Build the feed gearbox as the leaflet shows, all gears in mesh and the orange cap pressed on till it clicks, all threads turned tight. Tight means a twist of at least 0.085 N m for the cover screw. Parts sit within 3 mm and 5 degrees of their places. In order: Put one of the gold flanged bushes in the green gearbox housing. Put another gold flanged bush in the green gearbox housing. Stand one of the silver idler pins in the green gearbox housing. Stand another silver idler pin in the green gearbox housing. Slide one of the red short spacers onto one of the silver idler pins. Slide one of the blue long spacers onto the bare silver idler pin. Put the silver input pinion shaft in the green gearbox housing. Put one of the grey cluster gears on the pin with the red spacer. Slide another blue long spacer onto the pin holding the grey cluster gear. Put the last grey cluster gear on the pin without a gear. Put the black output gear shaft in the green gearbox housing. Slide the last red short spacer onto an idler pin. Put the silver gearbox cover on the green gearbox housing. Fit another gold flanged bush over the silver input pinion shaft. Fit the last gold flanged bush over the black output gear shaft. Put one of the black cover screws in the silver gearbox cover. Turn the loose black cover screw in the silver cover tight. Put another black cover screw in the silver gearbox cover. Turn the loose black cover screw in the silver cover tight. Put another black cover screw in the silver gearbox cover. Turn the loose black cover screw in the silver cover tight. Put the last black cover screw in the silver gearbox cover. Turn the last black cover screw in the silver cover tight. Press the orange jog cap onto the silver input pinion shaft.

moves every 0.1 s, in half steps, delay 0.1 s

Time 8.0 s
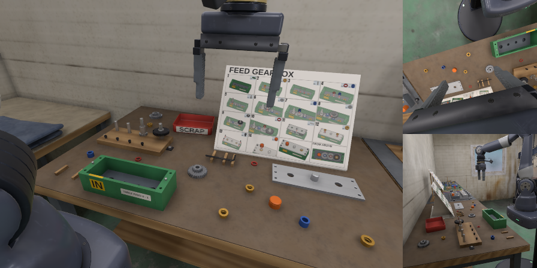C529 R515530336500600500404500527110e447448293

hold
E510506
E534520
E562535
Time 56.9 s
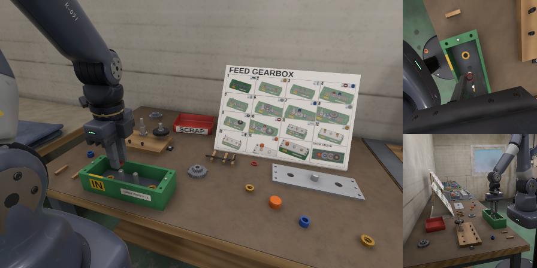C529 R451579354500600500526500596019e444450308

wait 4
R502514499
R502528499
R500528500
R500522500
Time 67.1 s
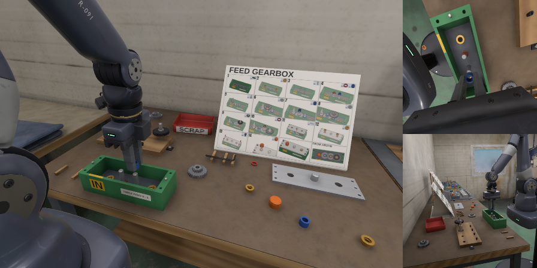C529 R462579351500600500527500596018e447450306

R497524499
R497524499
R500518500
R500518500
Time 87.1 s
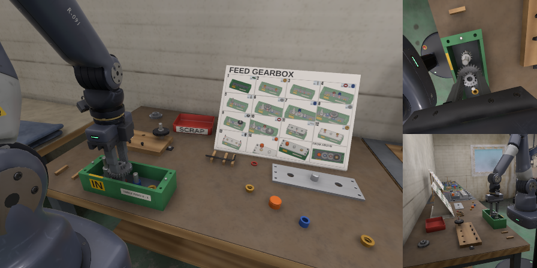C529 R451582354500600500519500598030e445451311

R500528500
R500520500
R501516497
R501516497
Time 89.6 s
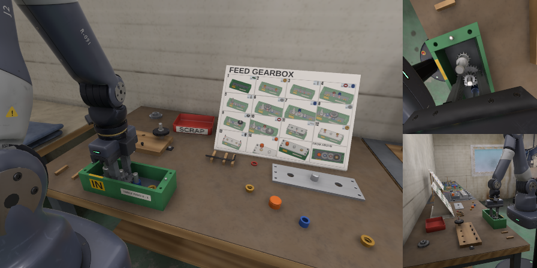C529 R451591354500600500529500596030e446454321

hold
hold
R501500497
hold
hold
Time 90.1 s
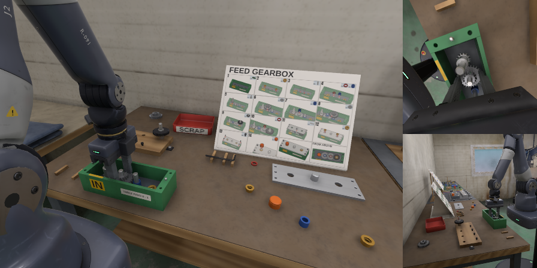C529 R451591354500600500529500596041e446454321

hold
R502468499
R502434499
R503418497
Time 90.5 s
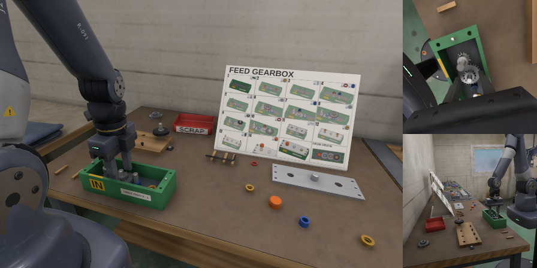C529 R451586354500600500529500596041e446453318

R511420496
R541434489
R572450482
R594468478
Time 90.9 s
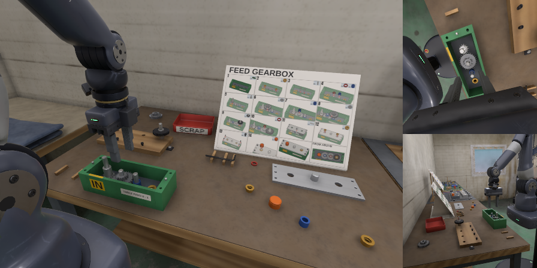C529 R455571353500600501529499596041e443448299

R604482474
R607492473
R607500473499498498500
R609504472
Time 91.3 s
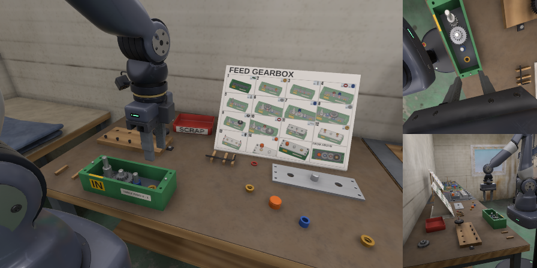C529 R479566348499600501529499596041e445448296

R607508473
R607510473497498499500
R605514474
R605516474
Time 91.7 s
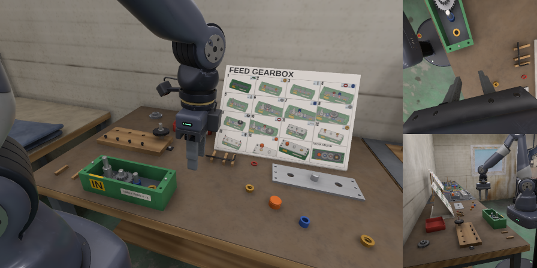C529 R502568342499600500528500596041e455450301

R607518473
R607522473
R603526473499498498500
R601528473
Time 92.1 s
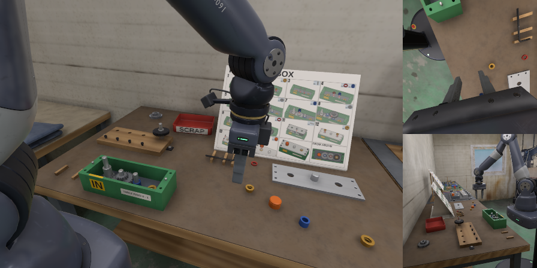C529 R525572337499600500528500596041e470454306

R602532475
R602538475
R597542475
R583548478
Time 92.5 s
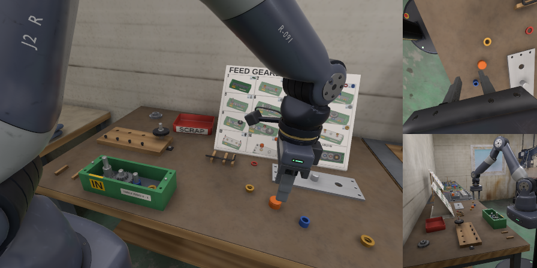C529 R547579332499600500527500596041e487462308

R566550482
R543542488499498498500
R523532494
R508522499
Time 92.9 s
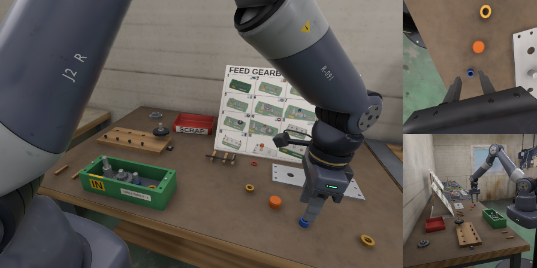C529 R560589329499600500526500596041e500472308

R502514499
R500506500
hold
hold
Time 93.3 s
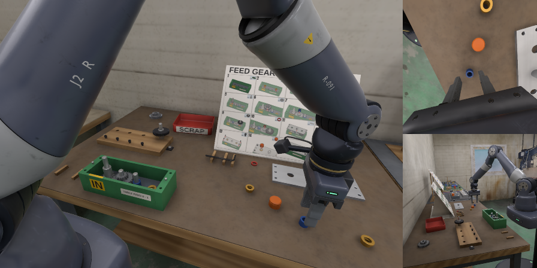C529 R561591329500600500526500596041e502474309

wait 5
R499514498
R499526498
R501528497
R501524497
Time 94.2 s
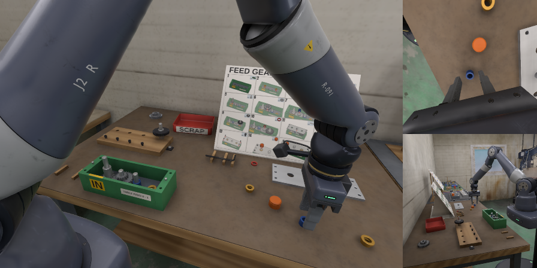C529 R561595329500600500526500596041e504476309

R499516498
hold
hold
R497498499500500500460
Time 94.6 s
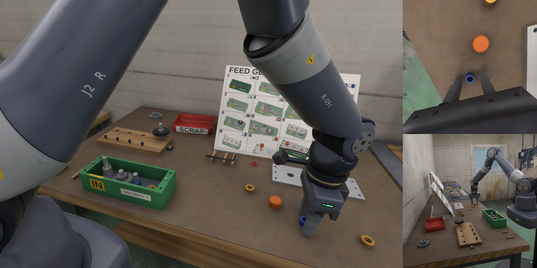C529 R561598328500600500526500596041e506478309

hold
hold
R500498500
hold
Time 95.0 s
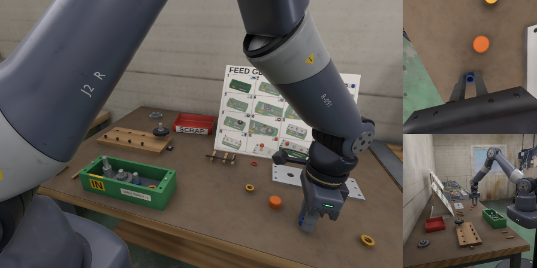C529 R561598328500600500526500596019e505478309

hold
hold
hold
R498466501
R494432500
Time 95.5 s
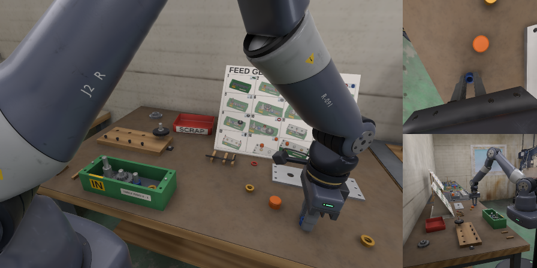C529 R561597328499600500526500596019e505478309

R476418505
R453420511
R428432518
R410448521
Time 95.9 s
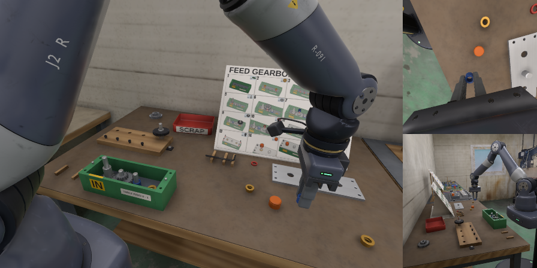C529 R554580330500600500526500596019e495468308

R400462524
R395470526
R395478526
R394482524
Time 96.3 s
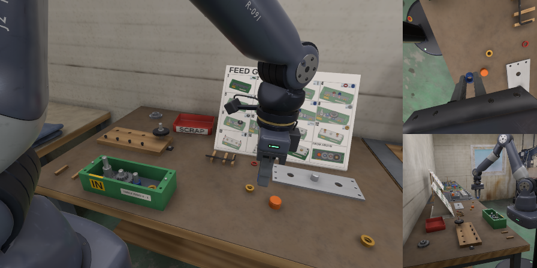C529 R532572335500600500526500596019e478457306

R392486525
R391488528
R393492527
R393494527
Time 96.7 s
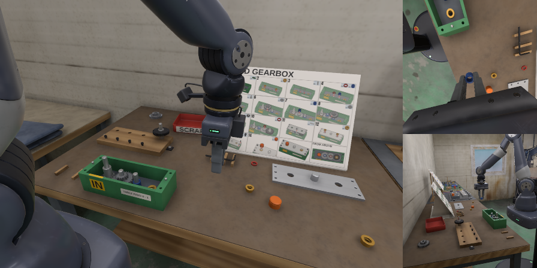C529 R508569341501600499526500596019e462451304

R393498527
R393500527
R393504527
R393506527
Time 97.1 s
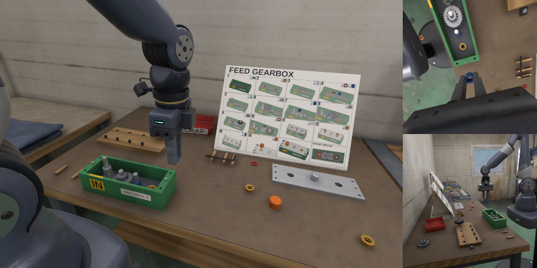C529 R484568346501600499526500596019e450449300

R393512527
R395516528
R407522526
R422528520
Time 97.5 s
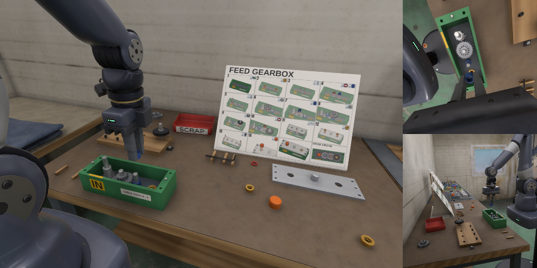C529 R461571352501600499526500596019e445448298

R449530512
R473528508
R489520504
R496514501
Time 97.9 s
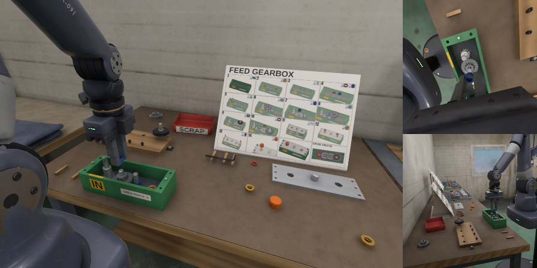C529 R451577354500600499526500596019e444449305

hold
R502502499
hold
hold
hold
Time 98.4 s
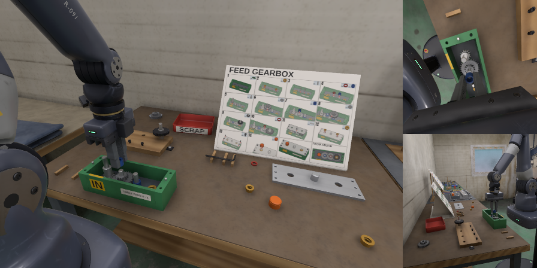C529 R451579354500600500526500596019e444450307

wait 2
R498514501
R498526501
R498526501
R500520500
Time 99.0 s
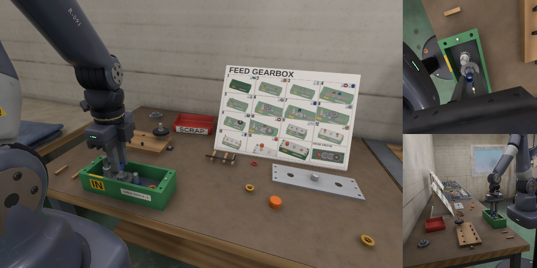C529 R451582354500600499526501596019e445451311

R502522499
R502526499
R500516500
hold
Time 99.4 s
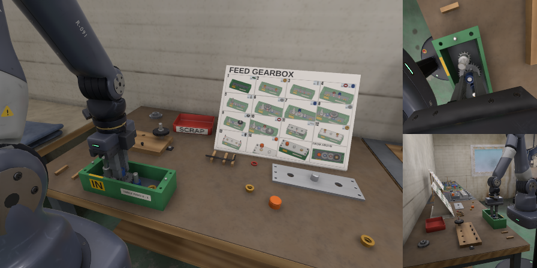C529 R451587354500600499526501596019e446452317

hold
R502502499500500500510
hold
hold
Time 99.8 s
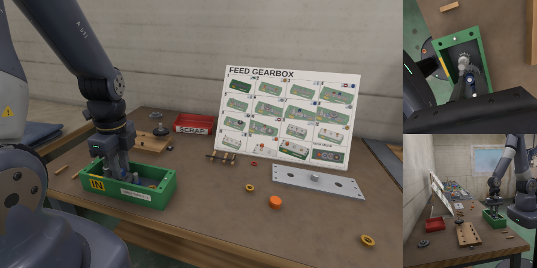C529 R451588354500600499526500596027e446452318

R499498498
hold
hold
hold
R502468499
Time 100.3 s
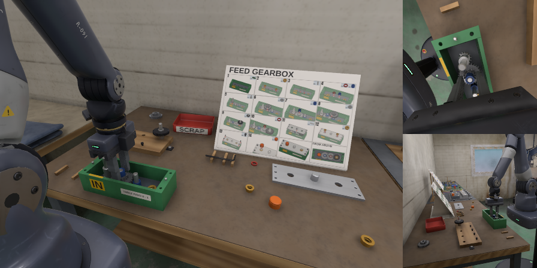C529 R451588354500600499526500596029e446453318

R501436502
R500424513502496499500
R500428530500490500500
R501442561499480496500
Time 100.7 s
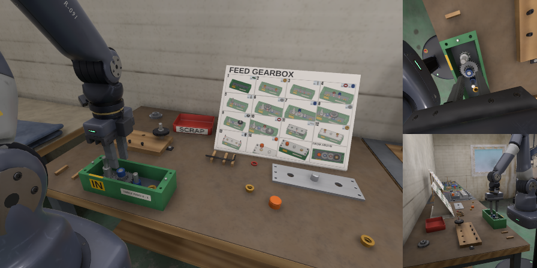C529 R451577355501600500525500597029e444449306

R502458591498470494524
R501474606498466494500
R502484608500466494500
R502490610502464493500
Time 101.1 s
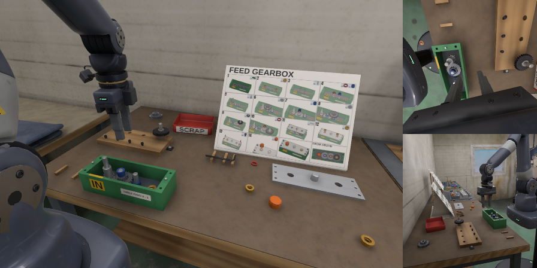C529 R451567373504600499506500600041e443451311

R502494608502464493500
R500498609502464493500
R500500609502466495500
R502502610504466494500
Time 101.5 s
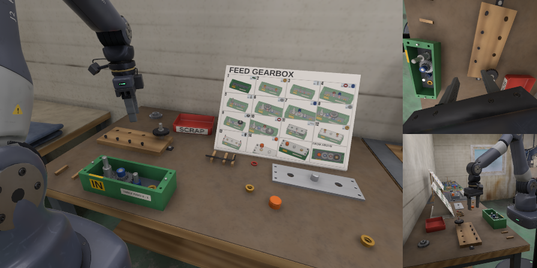C529 R450565397509600501478501598053e443457328

R502506610504464494500
R500510609504464494500
R500512609504466494500
R500516609506466493500
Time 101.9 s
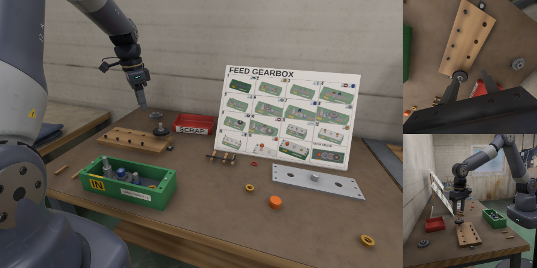C529 R450567422512599506453501588053e442467344

R502520608506464493500
R501522606507464495500
R500526604505466496500
R500534604507468495500
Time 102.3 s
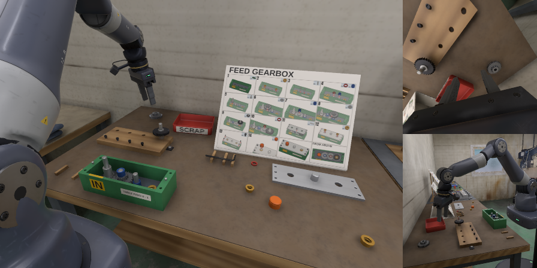C529 R449571446514598513431500573053e442481360

R499544601507470495500
R500550581506474498500
R501554559506480498500
R502544533504488499500
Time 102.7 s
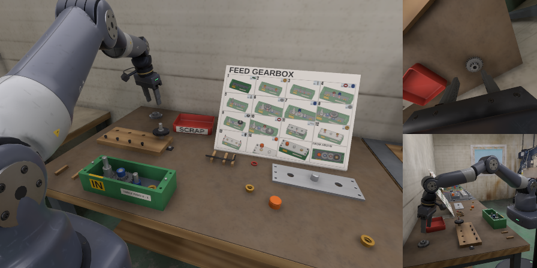C529 R448581467513597518417501555053e442504374

R500534513
R501520502
R502512499503500501500
R501504497
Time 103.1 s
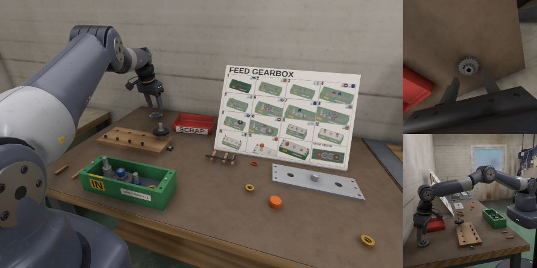C529 R448589472513597520414501551053e442515377

R501500497
hold
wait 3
R503496497
hold
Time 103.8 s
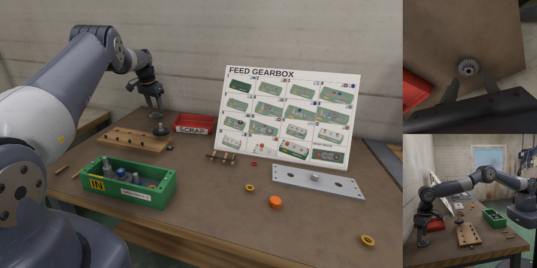C529 R448590472512597521414500551053e442514377

hold
hold
R501512497
R501524497
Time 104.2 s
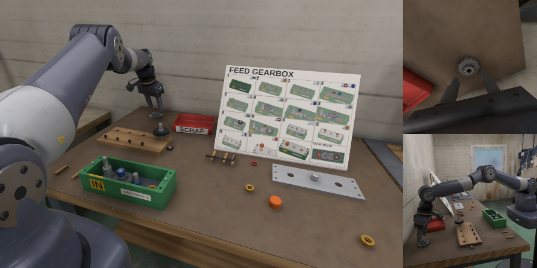C529 R449590472512597521414500551053e442514377

R501526497
R502520499
R501512497
hold
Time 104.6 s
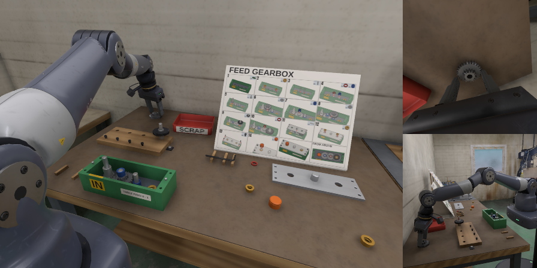C529 R449596472512597521414500551053e442517378

hold
R501498497500500500460
R501498497500500500460
R501498497500500500460
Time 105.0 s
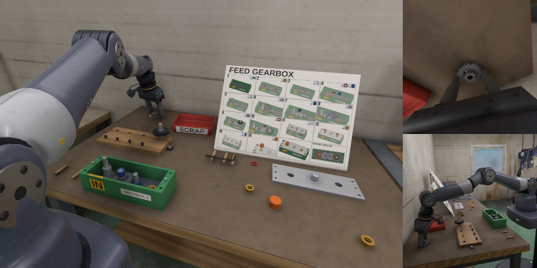C529 R449596472512597521414500551048e442517378

R502498499500500500460
R502498499500500500465
R501498497
hold
hold
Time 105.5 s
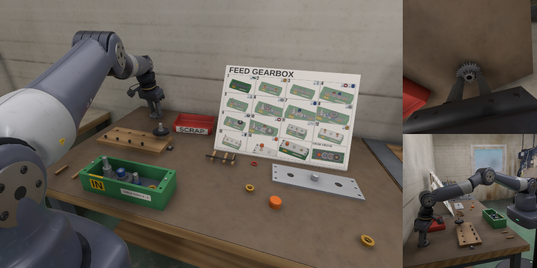C529 R449596472512597521414500551031e442517378

R501466497
R500434496
R501414480500506500500
R504416458500512500500
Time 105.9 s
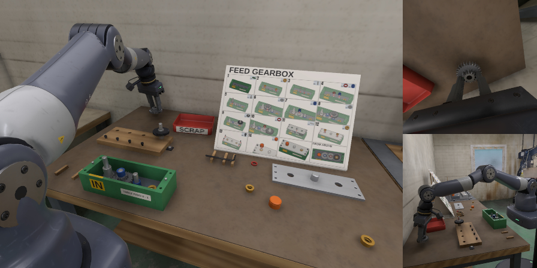C529 R449587472512597521414500551031e442513377

R509426433500520500500
R512444410500528500500
R512458395500532500500
R511466391500532500500
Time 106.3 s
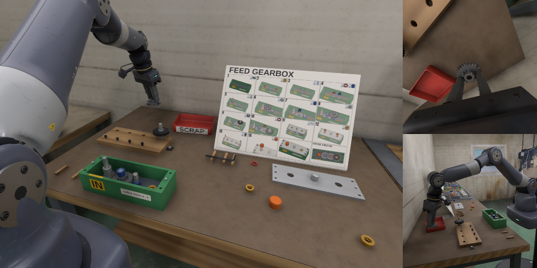C529 R451573456516597519424500565031e442491367

R513474391498532501500
R513478391498534501500
R513482391498534501500
R512486389498534501500
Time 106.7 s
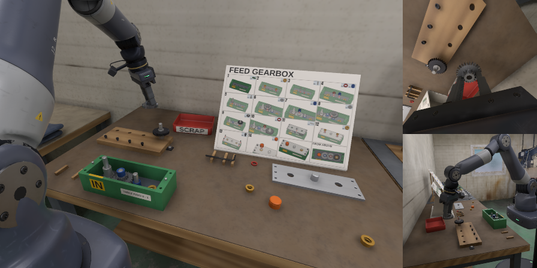C529 R454568432520597514443500582031e442472351

R512488389500534500500
R512490387500534500500
R512494389498534501500
R513496391498534501500
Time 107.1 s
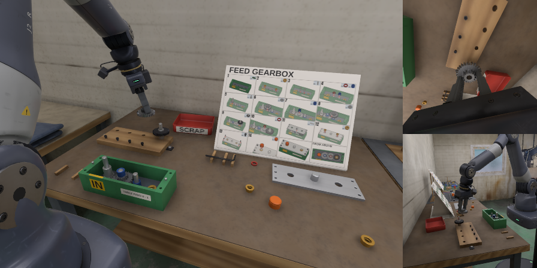C529 R456566408523597509466499594031e442460335

R511498391500534500500
R510500390500536500500
R512504389498536501500
R513506391498534501500
